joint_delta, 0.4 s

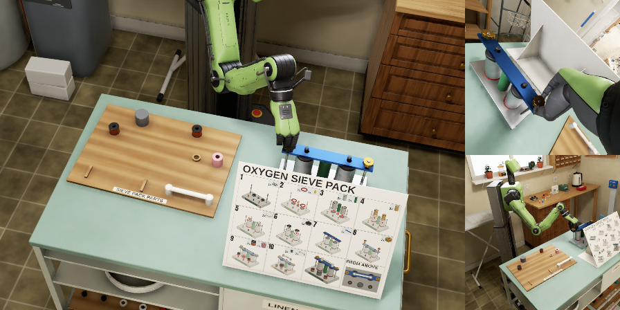R joints 33 15 106 -105 20, 582 -274 150, 0 0 -100, 91 -42 0, 10, tips 19 29 124, 15 65 125, 6 43 66, -10 40 59. Torso joints 706. Base. Camera 1391 -1109 1500, -49 39 -78, 58 81 4

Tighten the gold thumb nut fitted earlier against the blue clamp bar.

R503498497502501490t509540479i508460479m500500500r500500500 B500500500
